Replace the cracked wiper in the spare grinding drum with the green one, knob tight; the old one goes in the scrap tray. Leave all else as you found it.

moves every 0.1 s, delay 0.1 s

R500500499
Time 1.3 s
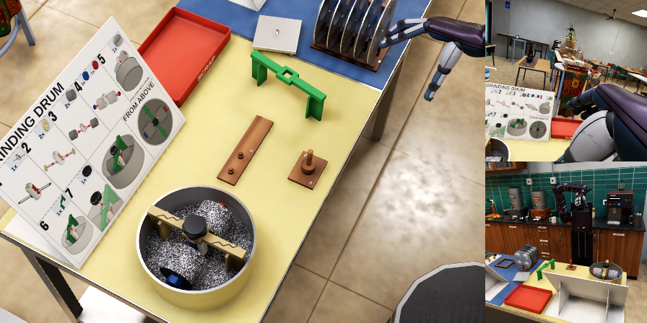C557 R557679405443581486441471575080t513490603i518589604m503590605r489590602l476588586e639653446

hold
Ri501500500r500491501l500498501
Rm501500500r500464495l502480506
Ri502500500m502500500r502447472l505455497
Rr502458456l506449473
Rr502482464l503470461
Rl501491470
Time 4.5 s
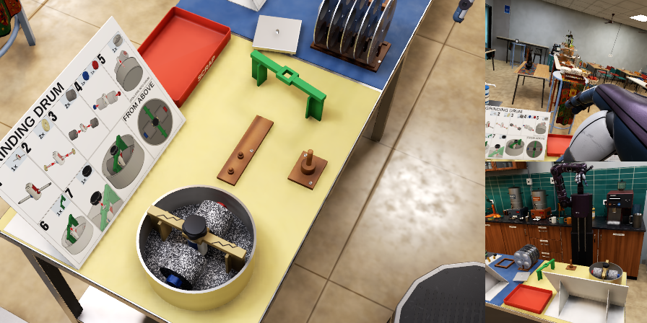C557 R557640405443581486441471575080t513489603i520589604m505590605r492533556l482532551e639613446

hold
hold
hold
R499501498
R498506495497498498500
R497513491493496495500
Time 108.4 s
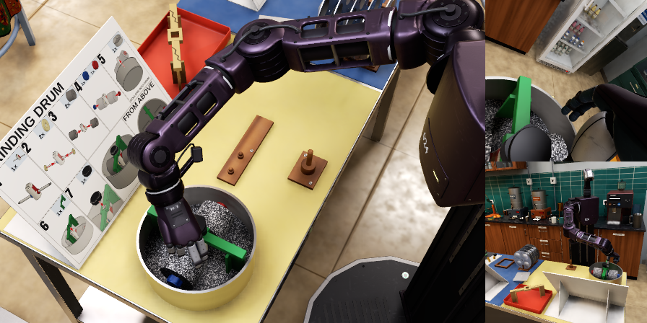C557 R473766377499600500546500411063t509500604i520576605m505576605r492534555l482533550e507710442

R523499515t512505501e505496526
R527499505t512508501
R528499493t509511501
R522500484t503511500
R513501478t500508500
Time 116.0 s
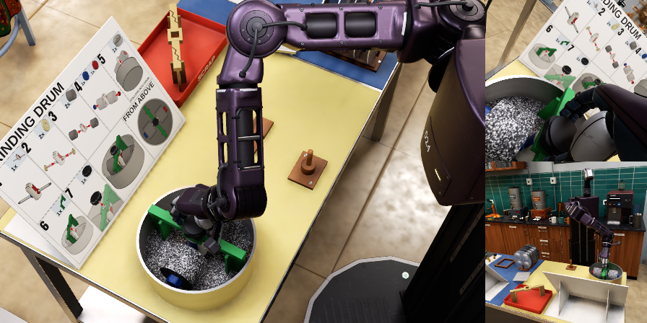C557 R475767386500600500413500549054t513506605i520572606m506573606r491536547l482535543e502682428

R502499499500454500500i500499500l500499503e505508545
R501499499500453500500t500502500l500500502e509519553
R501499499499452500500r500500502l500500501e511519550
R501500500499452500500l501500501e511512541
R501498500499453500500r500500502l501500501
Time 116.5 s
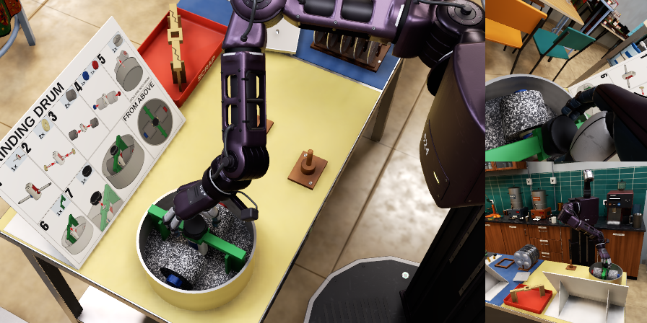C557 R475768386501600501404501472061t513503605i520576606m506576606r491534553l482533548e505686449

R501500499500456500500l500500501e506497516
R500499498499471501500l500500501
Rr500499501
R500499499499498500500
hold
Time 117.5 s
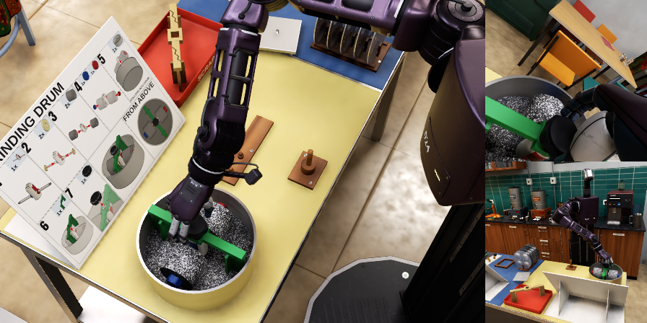C557 R475767387500600500434500425048t513508605i520570606m506570606r491534555l482533550e507685456

Rt500500499i500500499m500499500
Rt501514498i499493499m499493498r500500499
R502500500500502500500t502530492i498486497m499486495r500500497l500500498
R502500499501511500500t503539486i498480495m499480492l501500498
R501500499501521500500
R501499500500528500500t505539485i498478495m499477492r500500498l501501498
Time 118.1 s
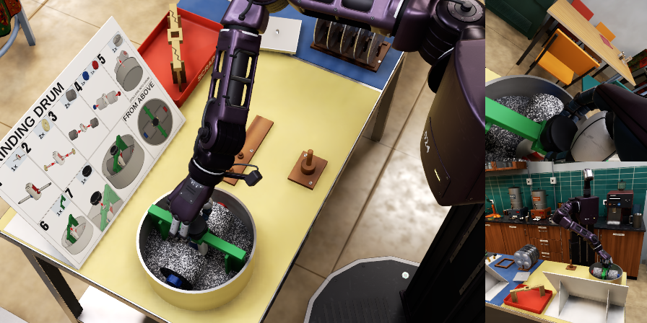C557 R475768386500600500431500428040t512513604i520566605m505566605r491534553l482533548e508686457

R500499500500530501500r500500498
R500499500500531501500r500500498l500500498
R500499500500531500500t506535488i497481496m499479494r500500498l500500498e496511488
R500499500500530500500t506532490i497484496m499482494r500500498
R501499500501530500500t507528492i497486497m499483495r500501498l500500498e494506481
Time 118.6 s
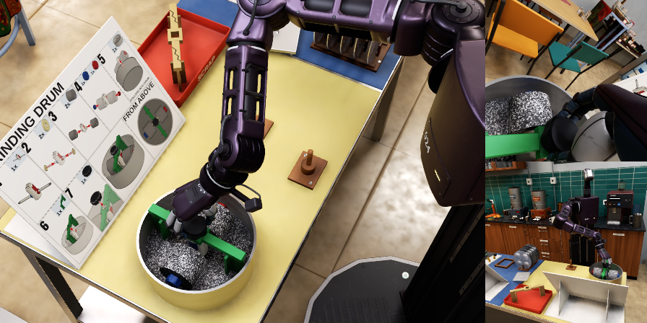C557 R475768386500600500405500469039t510513604i522564605m505566605r492533550l482534545e507695455

R501500500501530500500t508525494i496487498m500485496r500501498l500501498e492498475
R501500500500530500500t510522495i496488498m500486496e491490472
R501499501500523500500t511521496i496489498m500487497r500501499
R502499500500515500500t512520496i497489498m500489497e496495484
R501499498501510500500t512522495i497488498m500489497r500501499e497495487
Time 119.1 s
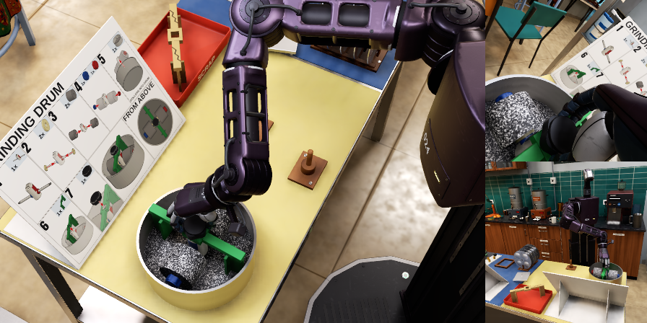C557 R475768387500600500401500515039t508513604i521565605m505564605r492535548l482535543e504694445

R501499498501509500500t513525494i497486497m499488496r500501499e497493487
R502499497500510500500t514529492i497484497m499486496
R501499497500510500500t515531491i497483496m499485495e498495490
R501499497500510500500e498494489
R501499499500499500500t516531491e500500501
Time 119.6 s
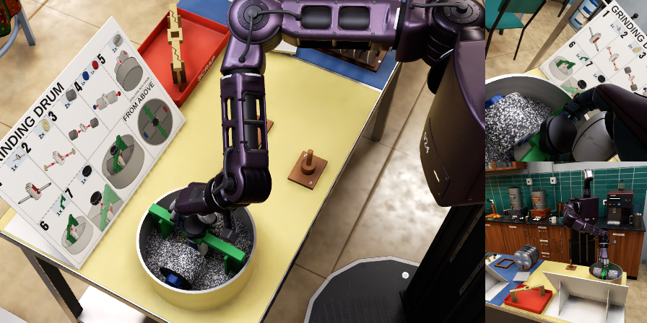C557 R475768387500600500405500530038t507513604i521565605m506564605r492536547l482535543e503692440

Re501503506
Rt517531490
hold
hold
Rt513526494i497486498m499489497
R501496498t506510499i499495499m499495499e499492496
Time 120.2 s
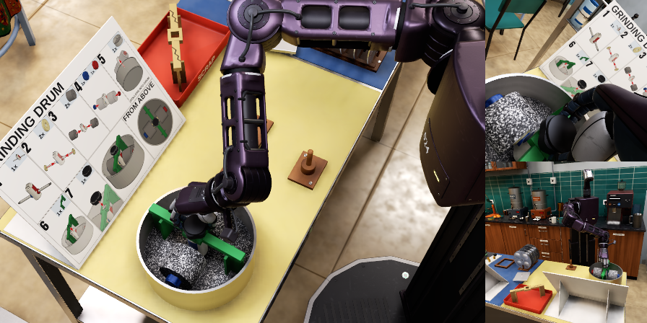C557 R475768387500600500404500528038t509513604i521565605m506563605r492536547l482535543e503692440

R501488498t500499500i500501500m500501500e498482495
R501476497t500497500i500503500m500503500
R501462494496501501500t500496500i500504500m501505500e502457499
R501457492491500502500t502487500i500514500m500514500r500498502l500500501e504454501
R500459488486500502500t502487500m500514500r500498505l500498505e506464509
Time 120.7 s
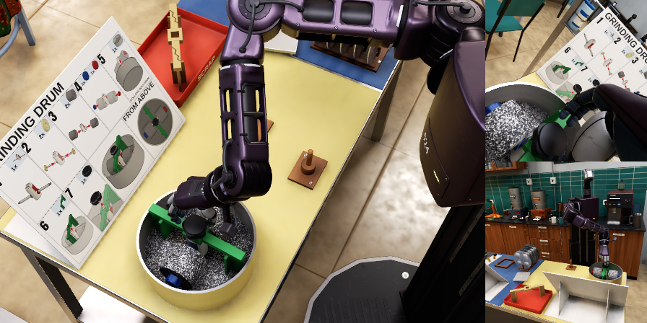C557 R475760386500600498404500529045t509510604i521568605m506567605r492536547l482535543e503682439

R500465485482500502500t503491500r500499504l500499503e506483518
R500468484480500503500t502497500i499503500r500501504l501498503e507490522
R499468484480500503500r500500504l501499502e506497521
R499469483480500503500l501499502e505504521
R499470483480500503500
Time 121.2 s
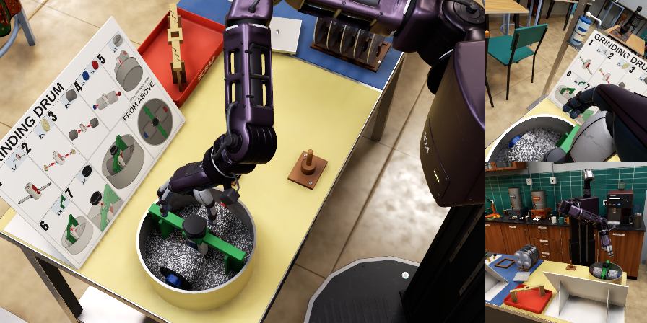C557 R474742379495595470404505529071t512497604i520581606m506580605r492534553l482532547e506672447

R500472484481500503500r500500501l500500501
R500474485483500503500
R500479488487500503500l500500501
R500485491490500502500
Rl500501501
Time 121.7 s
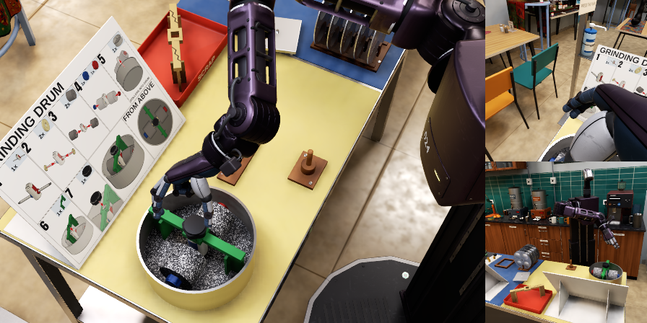C557 R473728371491582443404509527071t512497604i520581606m506581605r492534555l482532549e508673454

R501497497
hold
hold
hold
hold
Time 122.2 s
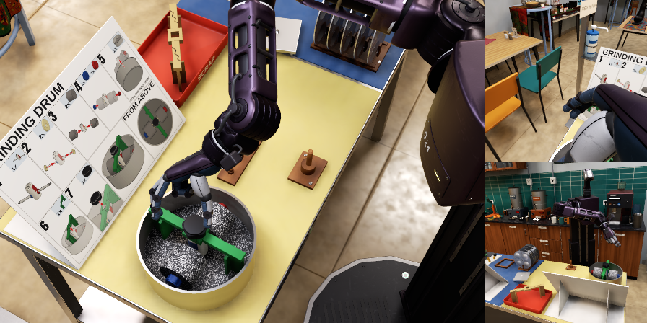C557 R473726370491579439404510526071t512497604i520581606m506581605r492534555l482533550e508674455

hold
hold
hold
hold
hold
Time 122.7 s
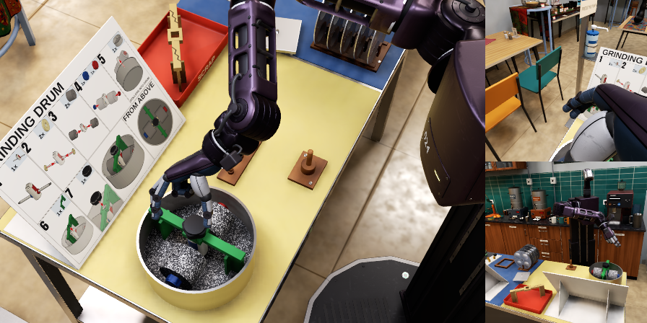C557 R473726370491579439404510526071t512497604i520581606m506581605r492534555l482533550e508674455

done
